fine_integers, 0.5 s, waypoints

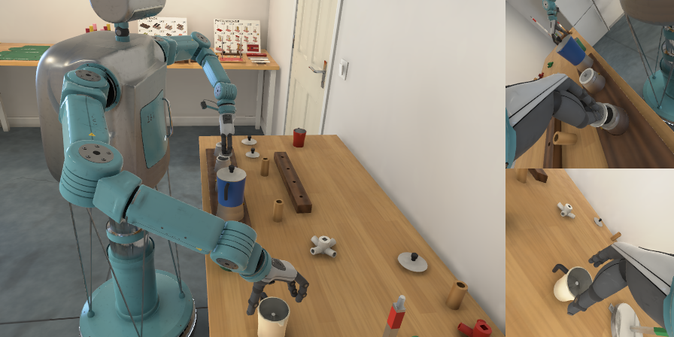R 538 -475 903, 1 0 -100, 85 52 0, 93, tips 15 -7 124, 21 100 126, 4 101 125. L 311 228 901, 0 0 -100, -32 95 0, 2, tips 15 -34 124, 22 -51 126, 4 -52 126. Base. Camera 521 -1055 1532, -7 88 -48, 99 11 5
53785,-47513,90302,15276,27364,-13,9325,1515,-742,12448,2115,10039,12597,414,10127,12531,31138,22840,90086,-5129,30975,12,222,1550,-3432,12424,2195,-5061,12552,428,-5247,12559,0,0,0

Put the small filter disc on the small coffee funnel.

53818,-47514,90281,15278,27366,-25,9334,1515,-717,12422,2112,10112,12592,419,10148,12530,30264,22636,89390,-4607,31132,5,0,1634,-4508,12115,2088,-4448,12319,426,-4799,12324,0,-3,0
